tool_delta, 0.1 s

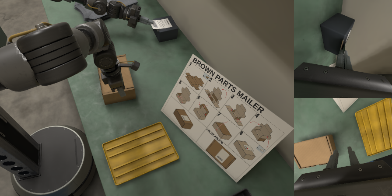R -98 723 522, 17 99 4, 24 0 -97, 30. L 23 811 1040, 95 23 -22, 26 -96 9, 0. Base. Camera 899, 0 83 56, 100 0 0

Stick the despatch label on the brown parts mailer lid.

R499500499500500500500 L495526483501499500499 B500500500
